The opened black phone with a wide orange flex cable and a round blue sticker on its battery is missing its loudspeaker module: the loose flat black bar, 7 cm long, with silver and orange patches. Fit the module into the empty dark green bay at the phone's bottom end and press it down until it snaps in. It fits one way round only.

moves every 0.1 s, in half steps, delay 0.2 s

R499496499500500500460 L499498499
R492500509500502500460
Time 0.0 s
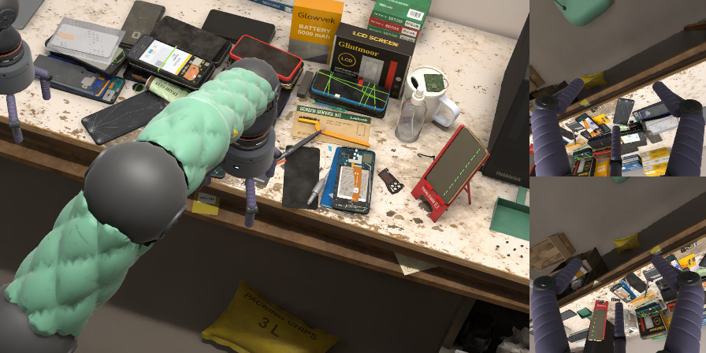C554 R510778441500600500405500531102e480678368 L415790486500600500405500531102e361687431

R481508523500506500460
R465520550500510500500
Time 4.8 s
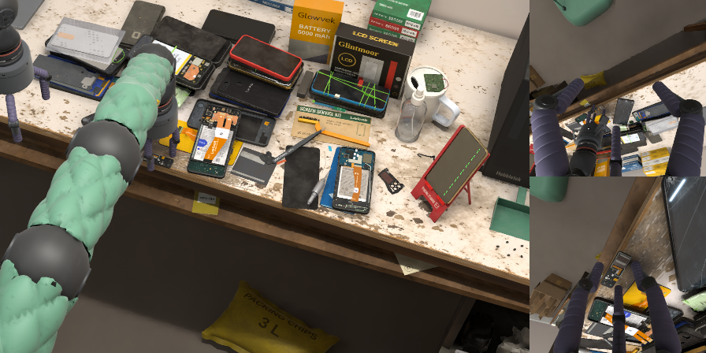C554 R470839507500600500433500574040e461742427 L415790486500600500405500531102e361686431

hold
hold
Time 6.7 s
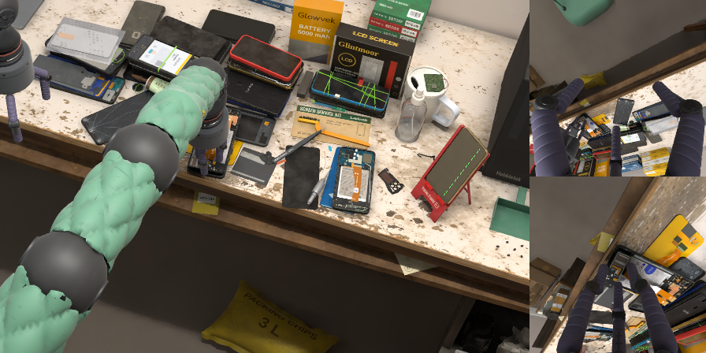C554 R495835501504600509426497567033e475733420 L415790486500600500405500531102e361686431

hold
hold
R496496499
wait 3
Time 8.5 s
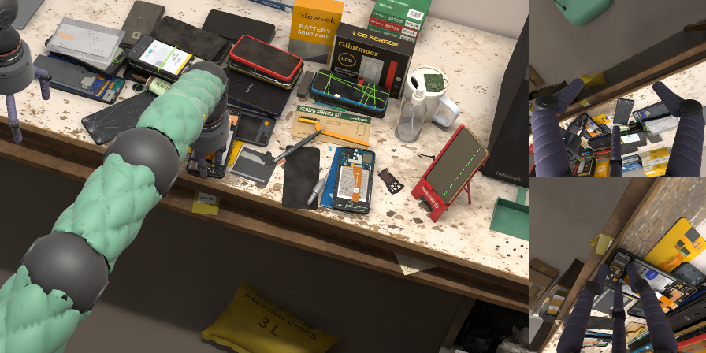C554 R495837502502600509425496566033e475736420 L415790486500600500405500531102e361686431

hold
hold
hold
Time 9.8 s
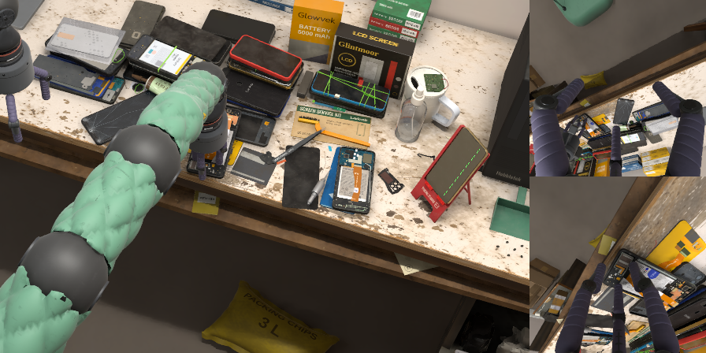C554 R494836500502600509425496566040e475733419 L415790486500600500405500531102e361686431

R498512493
R498514496
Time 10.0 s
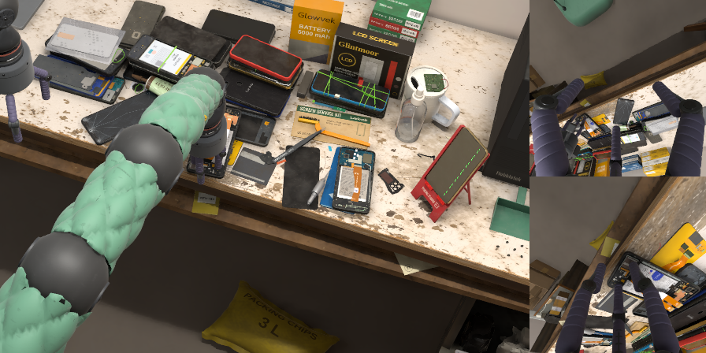C554 R494837497502600509425495566040e476731418 L415790486500600500405500531102e361686431

R498518496
R497526494
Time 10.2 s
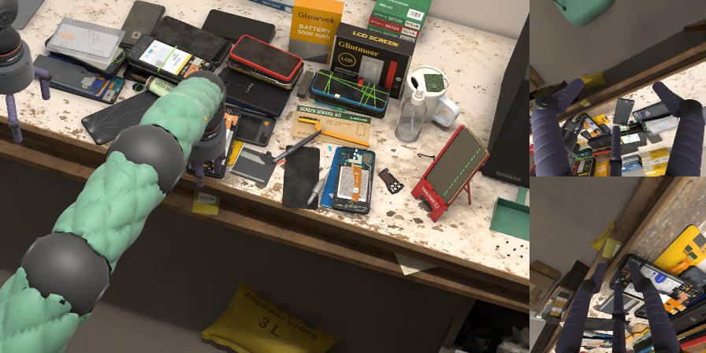C554 R494838497502600509425495566040e476731418 L415790486500600500405500531102e361686431

R497528494
R497528494
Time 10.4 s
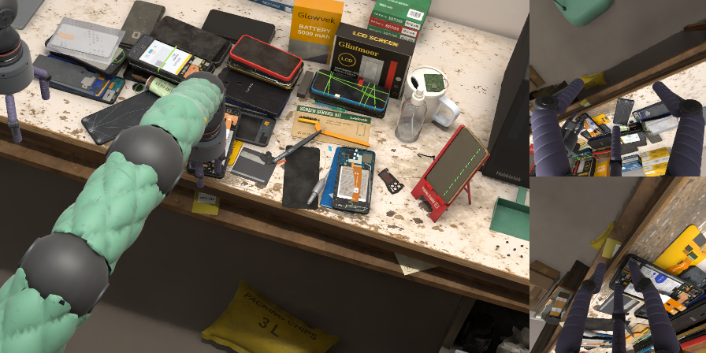C554 R494838497502599510425495566040e476731418 L415790486500600500405500531102e361686431

hold
hold
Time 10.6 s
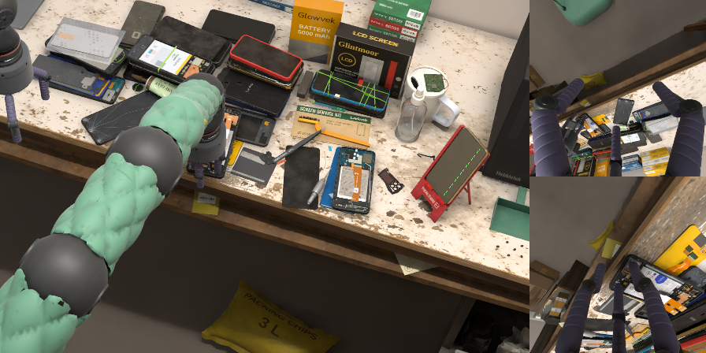C554 R494838497502599511425494566040e477732418 L415790485500600500405500531102e361687431

R497508494
R497486492
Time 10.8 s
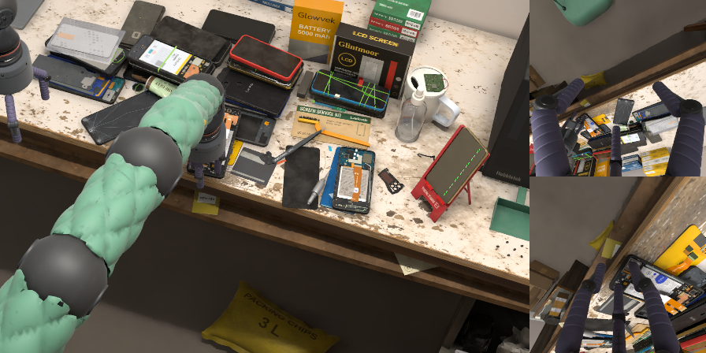C554 R494838497502599511425494566040e477732418 L415790486500600500405500531102e361687431

R494448486
R493410478497500500540
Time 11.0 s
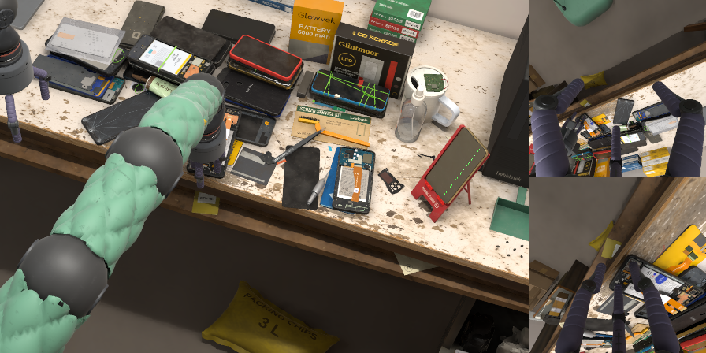C554 R494838497502599511425494566040e477732418 L415790486500600500405500531102e361687431

R492388471500500500540
R487396461500500500540
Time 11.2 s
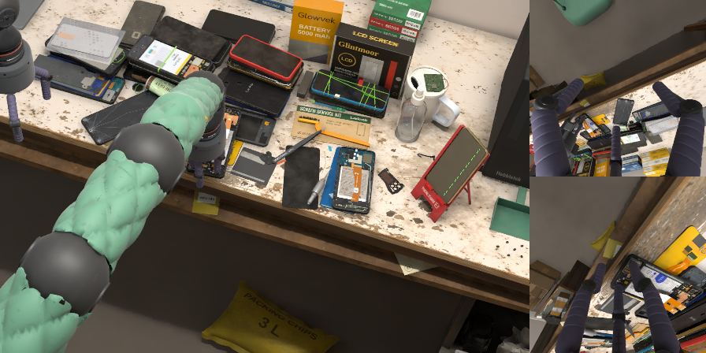C554 R493835496502600509425495566040e477730417 L415790486500600500405500531102e361687431

R486424462499500501540 L499498499
R487448467497500500540
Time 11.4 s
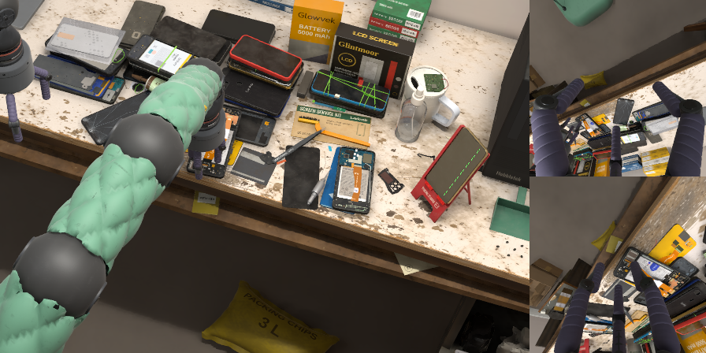C554 R493825494502600510425495566050e477722414 L415790486500600500405500531102e361686431

R492470476497500500525 L500498500
hold
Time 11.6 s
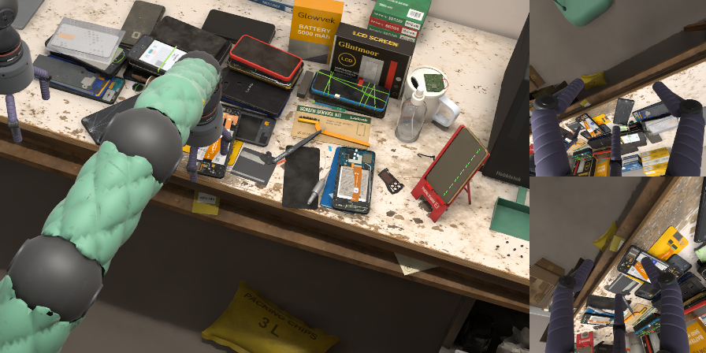C554 R492819491502600510425495566081e477715411 L415790486500600500405500531102e361686431

R497492494500500500500
hold
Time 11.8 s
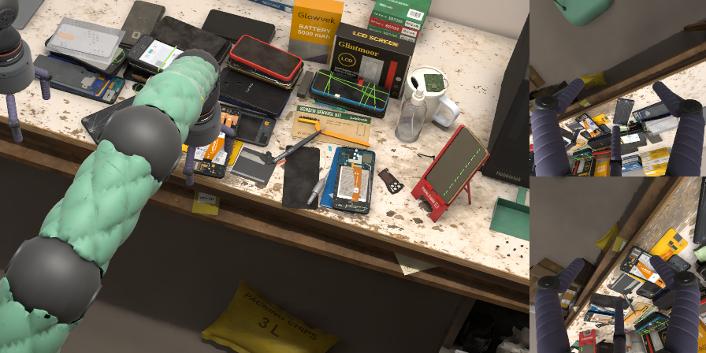C554 R491818489502600509425495566098e476712409 L415790486500600500405500531102e361687431

R499496499
hold
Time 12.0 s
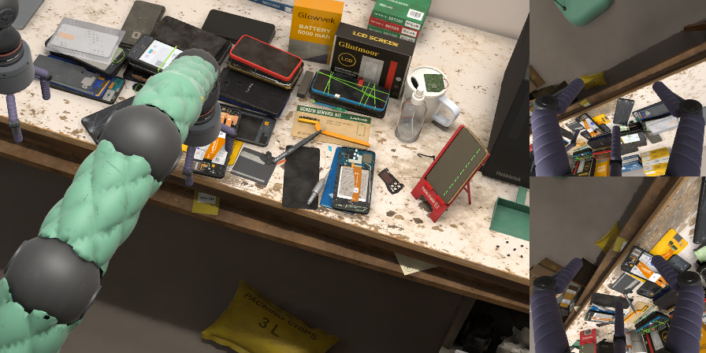C554 R491817488502600509425495566102e476711408 L415790486500600500405500531102e361687431

hold
hold
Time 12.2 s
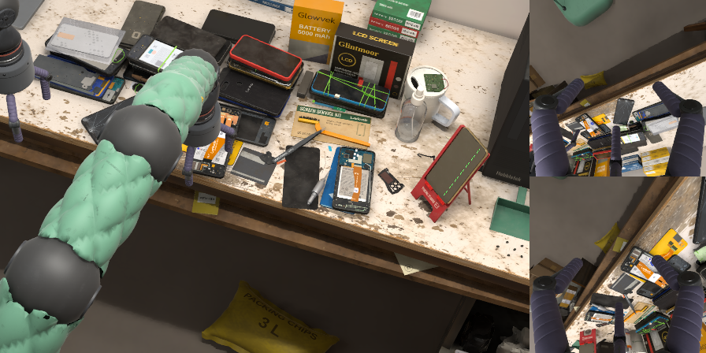C554 R491817488502600509425495566102e476711408 L415790486500600500405500531102e361687431

hold
hold
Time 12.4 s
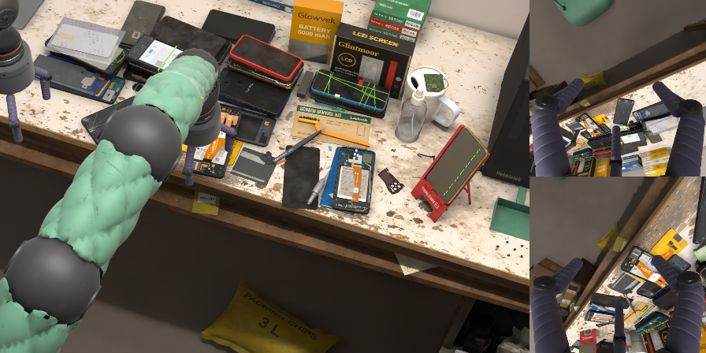C554 R491817488502600509425495566102e476711408 L415790486500600500405500531102e361687431

hold
hold
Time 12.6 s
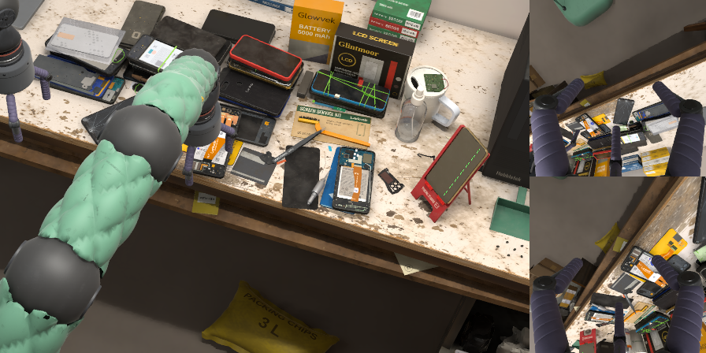C554 R491817488502600509425495566102e476711408 L415790486500600500405500531102e361686431

done
